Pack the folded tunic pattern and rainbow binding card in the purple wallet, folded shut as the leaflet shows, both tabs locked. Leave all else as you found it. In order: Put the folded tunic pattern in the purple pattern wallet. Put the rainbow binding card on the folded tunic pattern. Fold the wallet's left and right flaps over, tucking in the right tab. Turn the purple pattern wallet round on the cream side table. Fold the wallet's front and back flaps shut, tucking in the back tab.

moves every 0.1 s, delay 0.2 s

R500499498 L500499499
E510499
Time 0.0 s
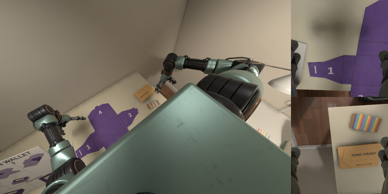C560 R539654363500600500424500435126t500425646i512574647m488574647e606576324 L380671291500600500576500565126t500575645i512426647m488426647e431619230 E460561

E535497
R501498499 E568494
E598491
E616489
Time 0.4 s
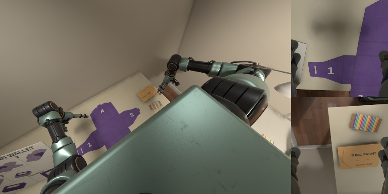C560 R549654360500600500419500441126t500425646i512574647m488574647e612577316 L384671300500600500581500559126t500575645i512426647m488426647e431619236 E464560

E615489
E595491
E561494
hold
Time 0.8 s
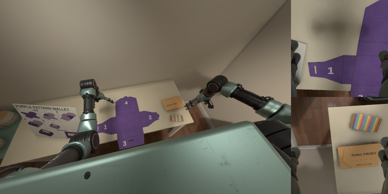C557 R600655326500600500401500484126t500425646i512574647m488574647e637577259 L426672347500600500599500517126t500575645i512426647m488426647e439620268 E491558

hold
hold
hold
hold
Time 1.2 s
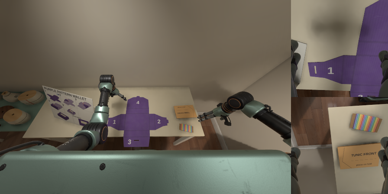C557 R613655310500600500400500499126t500425646i512574647m488574647e639577238 L444672357500600500600500501126t500575645i512426647m488426647e444620278 E500557

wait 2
Rt500496498i500504498m500504498
Rt500487492i500514493m500514493
Rt500479486i500522487m500522487
Rt500478483i500523484m500523484
Rt500484487i500516488m500516488
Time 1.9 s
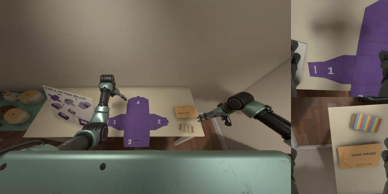C557 R613655310500600500400500499126t500417641i512582643m488582643e639577238 L444672357500600500600500501126t500575645i512426647m488426647e445620278 E500557

Ri500509493m500509493
Rt500497497
hold
R499499499500501500500t500503503i500496503m500496503
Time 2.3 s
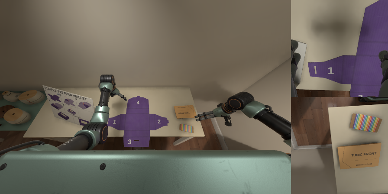C557 R613655310500600500400500499126t500398626i512602629m488602629e639577238 L444672357500600500600500501126t500575645i512426647m488426647e445620278 E500557

R496502504500507500500t500512510i500487509m500487509
R493507510500515500500t500512510i500487508m500487508
R489512518501524500500t500508506i500489507m500489507
R486515523501530499500i500503498m500503498
R483517527500534499500t500510506i500497501m500497501
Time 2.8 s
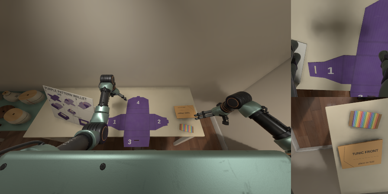C556 R612657313499600500400499510126t500407634i512592636m488592636e635588237 L444672357500600500600500501126t500575645i512426647m488426647e444620278 E500557

R482517528500536499500t500501501i500497502m500497502
R482518528500537499500t500504502i500491505m500491505
R482519528500538499500t500499500i500499501m500499501
R483518528500537500500t500499500i500499500m500499500
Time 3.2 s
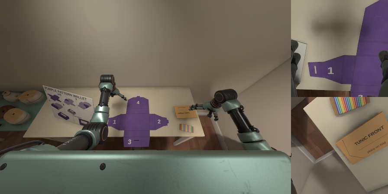C557 R606664324500600500416500555126t500414638i512588638m488588638e615612245 L444672357500600500600500501126t500575645i512426647m488426647e445620278 E500557

R483518528501537500500i500501499m500501499
R486515524501532499500
R489512518501524499500i500501500m500501500
R491509515501519499500
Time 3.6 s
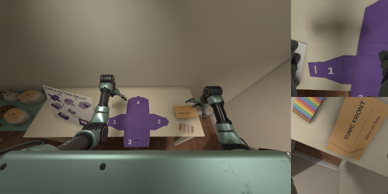C557 R598673336499600499457500591126t500412638i512585639m488585639e598621257 L444672357500600500600500501126t500575645i512426647m488426647e445620278 E500557

R491508514501518500500
R494505509500513500500
hold
hold
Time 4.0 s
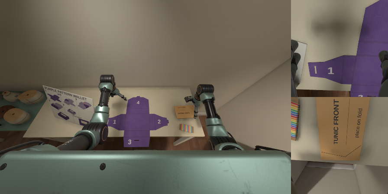C557 R594677343500600500488500599126t500412638i512587639m488587639e590622264 L444672357500600500600500501126t500575645i512426647m488426647e445620278 E500557

R500499498501500500500
hold
hold
R499506499
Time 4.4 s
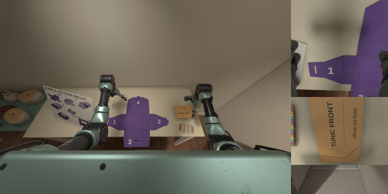C557 R594678344500600500494500600126t500412638i512587639m488587639e589622265 L444672357500600500600500501126t500575645i512426647m488426647e445620278 E500557

R499517497
R499524496
R499525496
R499525496
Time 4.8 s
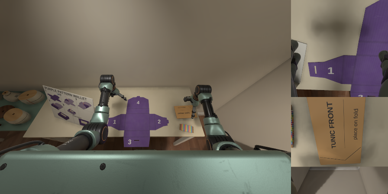C557 R594682344500600500494500600126t500412638i512587639m488587639e588622264 L444672357500600500600500501126t500575645i512426647m488426647e445620278 E500557

R499526497
R499523499
R499517500
R500511499
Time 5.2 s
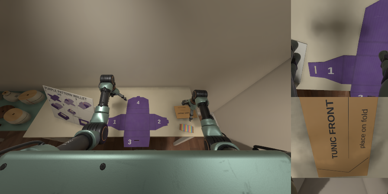C557 R593693343500600500494500600126t500412638i512587639m488587639e586623264 L444672357500600500600500501126t500575645i512426647m488426647e445620278 E500557

R500506499
hold
hold
R500499499
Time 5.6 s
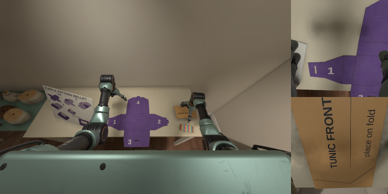C557 R593699343500600500494500600126t500412638i512587639m488587639e584623266 L444672357500600500600500501126t500575645i512426647m488426647e445620278 E500557

hold
Rt500507504i500494504m500494504
hold
Rt500506504i500494504m500494504
Rt500504502i500494503m500494503
Rt500503502i500494503m500494503
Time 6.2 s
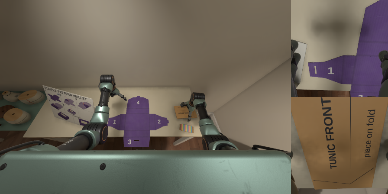C557 R593699343500600500494500600126t500417641i512583642m488583642e584623266 L444672357500600500600500501126t500575645i512426647m488426647e445620278 E500557

Rt500503502i500494503m500494503
Rt500503502
Rt500504502i500496501m500496501
Rt500504502i500496501m500496501
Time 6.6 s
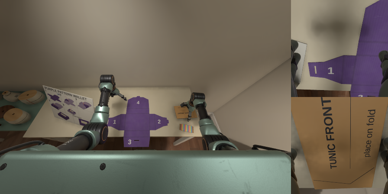C557 R593699343500600500494500600126t500421643i512576645m488576645e584623266 L444672357500600500600500501126t500575645i512426647m488426647e445620278 E500557

Rt500505501i500494500m500494500
Rt500504500i500495500m500495500
Rt500504500i500495500m500495500
Rt500504500i500495500m500495500
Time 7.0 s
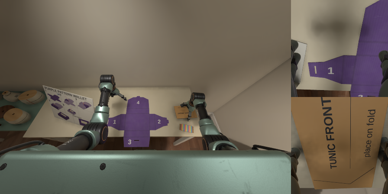C557 R593699343500600500494500600126t500426646i512570647m488570647e584623266 L444672357500600500600500501126t500575645i512426647m488426647e445620278 E500557

Rt500504500i500495500m500495500
Rt500501500i500499500m500499500
Rt500506502i500497501m500497501
Rt500512503i500493502m500493502
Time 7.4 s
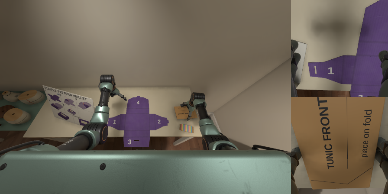C557 R593699343500600500494500600118t500430645i512565647m488565647e584623266 L444672357500600500600500501126t500575645i512426647m488426647e445620278 E500557

Rt500515504i500489503m500489503
Ri500489502
Rt500515503i500487502m500487502
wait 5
R499498498
hold
hold
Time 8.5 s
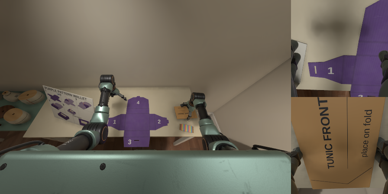C557 R593699343500600500494500600115t500432646i512564647m488564647e584623266 L444672357500600500600500501126t500575645i512426647m488426647e445620278 E500557

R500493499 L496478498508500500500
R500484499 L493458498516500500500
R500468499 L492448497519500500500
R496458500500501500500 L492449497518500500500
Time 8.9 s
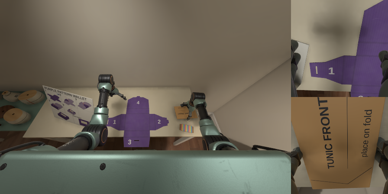C557 R593697342500600500494500600115t500432646i512564647m488564647e585623264 L443666357500600508600500501126t500575645i512426647m488426647e444621275 E500557

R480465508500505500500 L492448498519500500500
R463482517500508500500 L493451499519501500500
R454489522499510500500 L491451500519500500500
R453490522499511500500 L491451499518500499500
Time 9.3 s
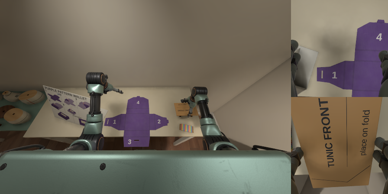C556 R587684346500600500499500600115t500432646i512564647m488564647e585623265 L440644358499594535600500501126t500575645i512426647m488426647e440625267 E500557

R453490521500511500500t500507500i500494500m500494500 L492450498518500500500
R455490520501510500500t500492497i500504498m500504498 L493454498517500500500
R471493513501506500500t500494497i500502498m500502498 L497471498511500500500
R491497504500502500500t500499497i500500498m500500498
